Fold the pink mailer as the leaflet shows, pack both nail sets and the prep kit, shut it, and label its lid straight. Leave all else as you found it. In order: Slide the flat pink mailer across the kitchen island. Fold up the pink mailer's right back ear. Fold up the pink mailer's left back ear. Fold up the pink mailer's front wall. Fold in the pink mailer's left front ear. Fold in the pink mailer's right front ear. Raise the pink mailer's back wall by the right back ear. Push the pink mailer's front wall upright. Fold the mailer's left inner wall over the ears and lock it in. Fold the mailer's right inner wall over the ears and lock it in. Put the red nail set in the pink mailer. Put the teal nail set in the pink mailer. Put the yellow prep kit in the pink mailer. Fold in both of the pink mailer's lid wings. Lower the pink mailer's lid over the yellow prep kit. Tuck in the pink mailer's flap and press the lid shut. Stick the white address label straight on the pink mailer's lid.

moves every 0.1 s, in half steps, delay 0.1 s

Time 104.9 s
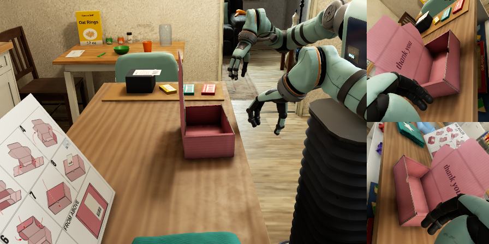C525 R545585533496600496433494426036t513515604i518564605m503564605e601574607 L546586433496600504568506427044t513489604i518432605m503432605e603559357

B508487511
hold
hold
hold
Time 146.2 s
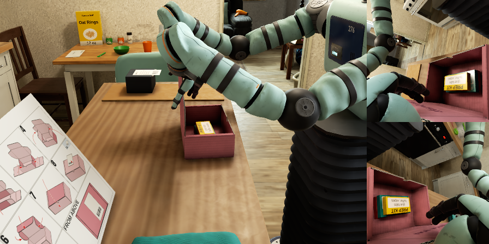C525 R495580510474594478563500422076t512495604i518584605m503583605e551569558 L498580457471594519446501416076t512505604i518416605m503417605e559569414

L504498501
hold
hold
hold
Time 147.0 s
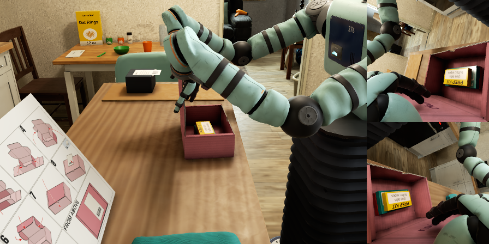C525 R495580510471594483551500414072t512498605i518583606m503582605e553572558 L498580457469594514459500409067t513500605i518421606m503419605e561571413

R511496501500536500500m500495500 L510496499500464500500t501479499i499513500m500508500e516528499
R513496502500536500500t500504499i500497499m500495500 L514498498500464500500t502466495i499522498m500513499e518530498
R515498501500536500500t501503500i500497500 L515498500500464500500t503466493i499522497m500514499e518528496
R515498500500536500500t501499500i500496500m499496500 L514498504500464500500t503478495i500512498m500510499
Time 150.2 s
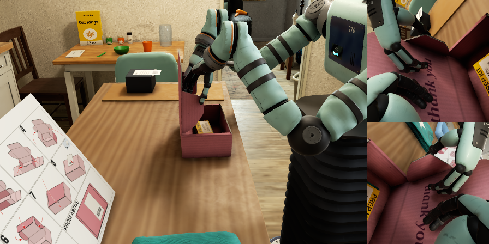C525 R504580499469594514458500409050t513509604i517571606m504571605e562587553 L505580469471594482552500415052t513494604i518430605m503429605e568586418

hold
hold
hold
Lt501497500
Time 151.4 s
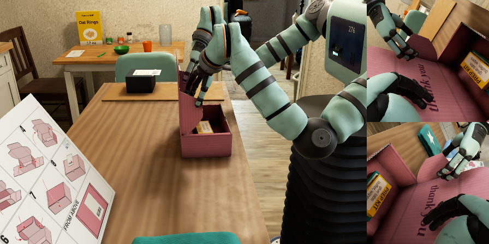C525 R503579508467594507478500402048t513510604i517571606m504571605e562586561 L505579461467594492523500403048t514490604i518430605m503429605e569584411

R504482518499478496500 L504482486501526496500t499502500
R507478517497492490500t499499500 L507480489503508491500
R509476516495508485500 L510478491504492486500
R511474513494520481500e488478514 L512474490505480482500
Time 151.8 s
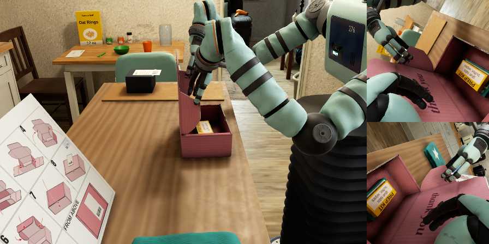C525 R504575512472596502488499401049t513509604i517571606m504571605e559581566 L506575458472596498512501401050t513492604i518430605m503429605e567578408

R512472513495526477500t500499500e488476516 L513474489504472480500
R513470515495528477500 L514476491506468479500
R512472517493528477500 L514474491507468481500
R512476517493528477500 L513476489506470479500
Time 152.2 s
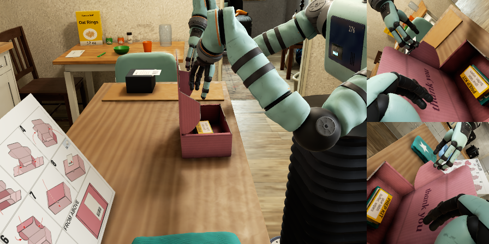C525 R507570515488599502470498405050t513508604i517571606m504571605e558576570 L509571456486599498532502405050t513492604i518430605m503429605e566574404

R507480517491528478500 L511478488506472479500
R499486515487528479500 L504482486509472481500e498486488
R490492516485526480500t500499500i500501500m500501500 L500488485513472481500i500499500m500499500
R486498517484526482500 L493494485517472482500
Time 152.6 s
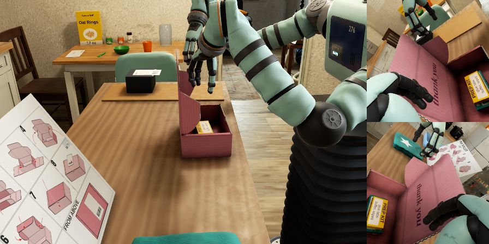C525 R508567518505600495450498413050t513508604i517571606m504571605e557572575 L510567453501600502552501415050t513492604i518430605m503429605e565569399

R487500519482526483500m500501500e507512502 L488498483518472484500t500501500i500499500
R489500518482526483500t500499500 L488500481518474484500i500499500
R487502519482528483500i500501500m500501500 L490500480520474483500t500501500i500499500m500499500
R487502519482528483500t500499500 L490500482520474483500t500501500
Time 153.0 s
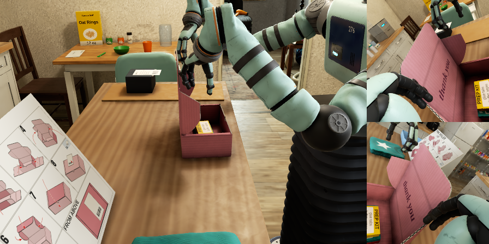C525 R504567522517596477431495428052t512507604i517572606m504572605e559574578 L508567449513597520571505430052t513493604i518429605m503428605e568570396

R489502518482526483500t500499500i500501500m500501500 L488502481518474484500t500502500i500499500m500499500
R489504518482526483500t500499500 L488502481518474484500t500501500
R488504521482526483500t500498500i500501500m500501500 L490502480520474483500t500501500i500499500m500499500e510514499
R490504520482526483500 L491504480520474483500t500501500i500499500e510516499
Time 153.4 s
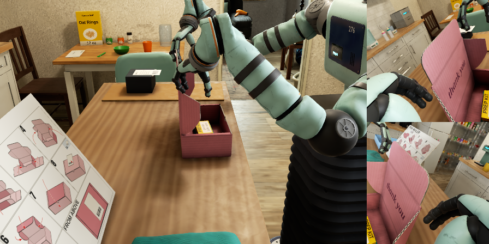C525 R501568526524589460418497443054t512506604i517572606m504573605e562576580 L505568446520591538584504446054t513494604i518428605m503428605e570573394

R490506516481526485500 L490506480519474486500i500499500m500499500
R490514509479524486500e514530491 L490508482520474485500
R490520501475524489500e517538482 L490512488523474486500
R490526495474524489500e522544478 L486520496524476490500
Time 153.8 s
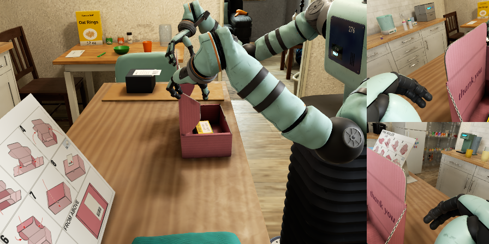C525 R498571527525579444409499458055t512505604i517573606m504573605e564580580 L503569443521582553592501462055t512494604i518427605m503427605e572575393

R491528490472522492500 L486524502527478493500
R491530490470522493500 L487528506529478493500
R491530490470522493500 L486530509529478493500
R491532490472522492500 L486532509530478495500
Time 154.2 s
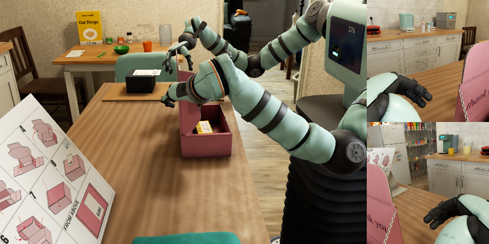C525 R495577525518563425403498475055t512505604i517573606m504573605e570590576 L499575444515567572598501479055t512494604i518427605m503427605e576584396

R493528490475520493500 L488532508528478495500
R495520491480516496500 L488532508528478495500
R498512494487510498500 L492524507523482495500
R501506497 L497510503
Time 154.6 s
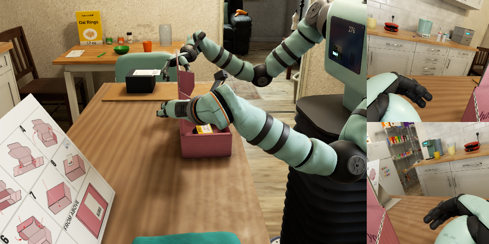C525 R493582522510548413401500488055t512505604i517573606m504573605e576598570 L495582446504550587600500495055t512494604i518427605m503427605e582593402

L501500502
R503496501500500500500
hold
R503498495496502499500t500501500i500499500m500499500 L505498503504498501500t500499500i500501500m500501500e502508514
R502502487487508500500 L510502512515494500500
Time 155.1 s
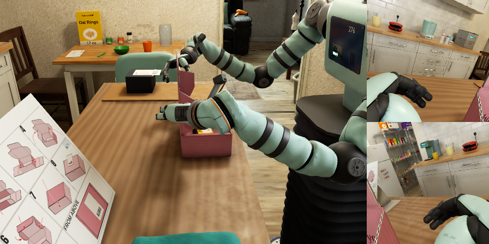C525 R493583522509547412401500489055t512505604i517573606m504573605e577599568 L495583446503547588600500497055t512494604i518427605m503427605e584596405

R505506482481510500500t500502500i500501500 L512506519519492500500t500498500
R508506479483510499500t501507500i500497500m500498500e520522462 L515506522517492501500t500493500i500504500m500502500
R510500478487506500500t500501500i501500500m500499500e516516470 L519502526513494500500t500499500i500501500m500501500
R512498477t500506500i500496500m500498500e511508488 L519498527t500494500i500504500m500503500
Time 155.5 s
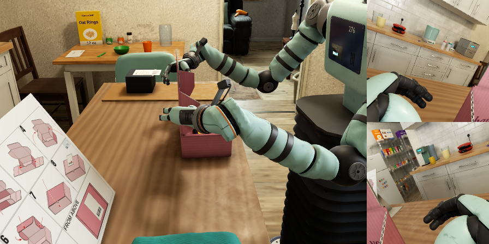C525 R494584518504536407400500496050t513509604i517571606m504572605e582604562 L497584451497536593600500503049t512491604i518429605m503428605e589602410

R514498477t500510499i500493499m500495499e508506498 L517498533t501490499i500507499m500505499
R513498475t501516498i500489499m500494499e506504500 L515498533t501486498i500509499m500506499
R512498473m500494499e504502501 L511496534i500508499m500506499
R510496472t500495501i500502501m500499501e503500501 L506496534t500506501i500498501m500501501
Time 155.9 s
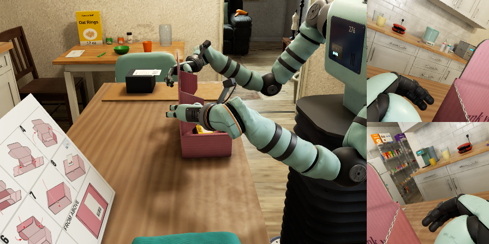C525 R496584513503534406400500496036t512517604i518565605m504567604e583605562 L500584457497534594600500503036t513482604i518436605m503433605e590603413

R506496473t500493501i500502500m500498501 L504496532t500505502i500499501
R504496473t501492501i500501500 L501498531t501501500i500501500m500500501
R502496479t501498500i500496500m500496500e496500495 L500498525t501492499i500506499m500502499
R501498483t501503500i500498500m499500500e495498504 L498498521t501491498i500507499m500503499e494498506
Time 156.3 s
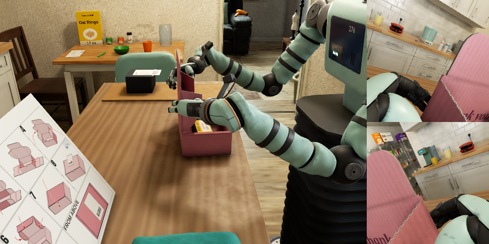C525 R497584508503534406400500496036t512515604i518564605m504564605e583605561 L500584463497534594600500503036t512483604i518436605m503434606e590604416

R500498485t501508500i500497500m500499500e495496504 L497496518m500503499e494496500
R500498485e495496497 L497496516t501497500i500503500
R498498488t501506500i500497500m500498500 L496498514t501496500i500504500
R499496490t501505499i500496499 L495496512t501495499i500505499m500501500
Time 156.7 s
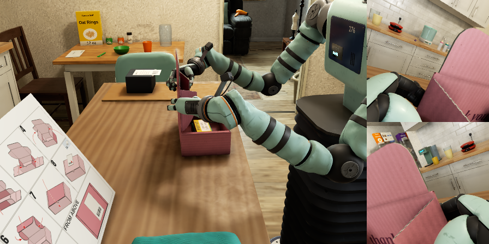C525 R497584504504534406400500496028t512521604i518560605m503563605e582604561 L499584467497534594600500503027t512478604i518439605m503438604e589603417

R499496492t501505499i500496499m500497499 L497496511t501493499i500507499m500502500
R498498492t501505499i500496499e494496502 L497498509t501492499m500503500
R498498492m500498500e494496506 L496498508t501491498i499507499
R498496492i500497500m500498500e494496502 L496496508i499507499m500503500e492496496
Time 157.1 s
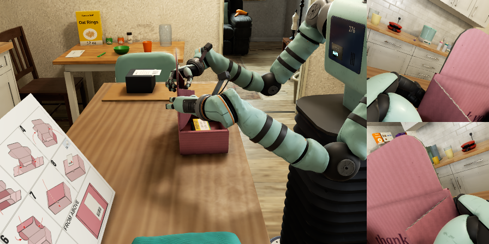C525 R496584502504534406400500496021t513525603i518557604m503560604e581604561 L497584469497534594600500503022t513476604i518442605m503440604e587603419

R498496494t500504499i500497500 L496498508t501491498i500507499e493494492
R498498494t500505499i500496500m500498500 L497498505t501494499i500505499
R500498494t501506499i500496499 L497498505t500498500i500503499
R501498496t501507499i500495499m500498500 L497498505t500499500m500501500
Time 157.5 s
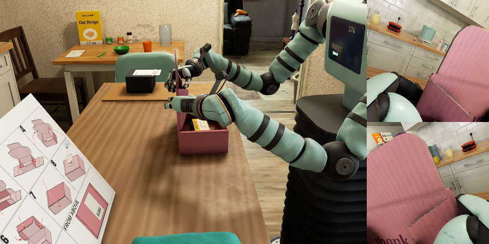C525 R495584501503534406400500496017t513527603i518555605m503558604e581603561 L496585471497534594600500503015t513472603i518446605m503442604e587602418

R501498496t501507498i500495498m500498499 L499498504t500497499i500503499
Ri499494498 Lt500495499i500503500m500502500
Rt500508498i499492498m500496499 Lt500494499i500504500
Rt500507498 Lt500493498i500504499m500502499
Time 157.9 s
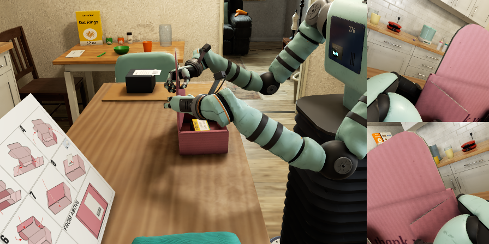C525 R494585500503534406400500496010t513532602i517552603m503556604e580603561 L496585471497534594600500503012t513470603i517448604m503444604e586602418

Rm500497500 Lt500492497i500505498m500502499
Rt501508497i500493498m500497500 Lt500498499i500502499m501500500
Ri500492498 Lt499501501i500501500m500500501
Rt501509497 L502496499
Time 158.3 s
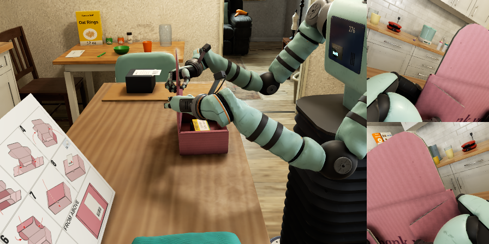C525 R495585500503534406400500496008t513532603i517551604m503553604e580603561 L496585471497534594600500503008t513468602i517450603m504445604e586602418

hold
Rm500497499 Lt500497499i500502500m500501500
Rt500510497 Lt500497499i500501500
R506498498501500502500 L504498501501500502500i500502500m500501500
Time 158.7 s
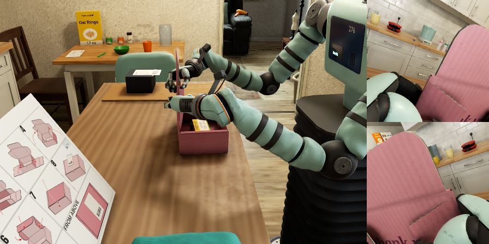C525 R495585500503534406400500496007t513532603i517551604m503552604e580603561 L496585471497534594600500503010t512470603i517449604m503445605e586602418

R520504491500500515500e521512506 L522504495500498515500
R538512486498498528500e541522510 L541510489498498528500t500496499i500503500m500501500e552530492
R550518484498498534500e554530504 L553516487498498534500t500495499i500504499e563530480
R551524484500498534500e558528505 L554520485501500535500t500494498i500506498m500502499e567530487
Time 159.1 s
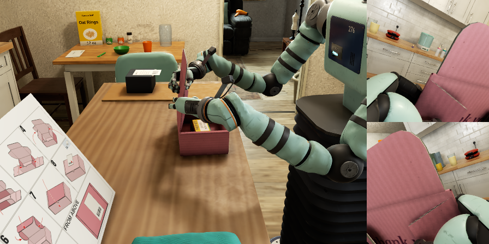C525 R498585500500534406401489496007t513532603i518551604m503552604e585606562 L500586470492534594599510504009t512469603i518449605m503446605e592605418

R547530483500498534500i500492498m500495499e556524510 L548526487500500534500t500493498i500507498e567528500
R544534486498498534500e556522505 L543530489498500534500t501492497i499507498m500504499e561522495
R537538492498500534500e552520498 L538534494498500534500t502491497i499506498m500504499e554516491
R530538495500500532500t504512496i499495498m500493497e542512501 L530534497500500532500e545514503
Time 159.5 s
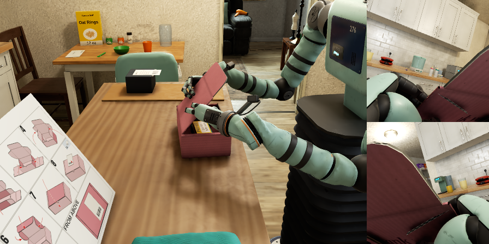C525 R509591497492531405407463495008t510531603i518548604m504554605e598611563 L510591468483532593593536505005t511467603i518452604m504447604e606611416

R518526496500500519500e523506505 L518522498500500519500t503489496i500505498m500506498e526508509
Rt506512496i499497499e506500505 L506510500500500506500
R501504497 L502504499m500508497
hold
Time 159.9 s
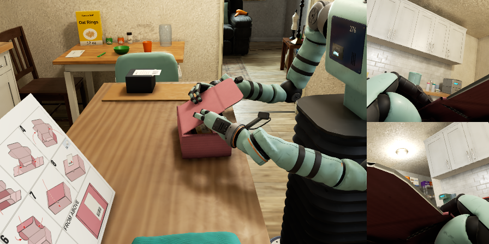C525 R512595497487528405414449497009t509531603i518548604m504556605e604613564 L514595468477529593586550505006t510467603i518453604m504445605e613613417

R501502497503498497500t507511496m500490496 L502502499499502498500
R504502501503494497500 L505500496499506498500
R507500502503492497500t508510497i500497499m499491497 L506498494497508499500t503493498i500503499m500506498
R508498506506490498500t507508498i500498499 L508496493497510499500t501497499i500501499m500502499
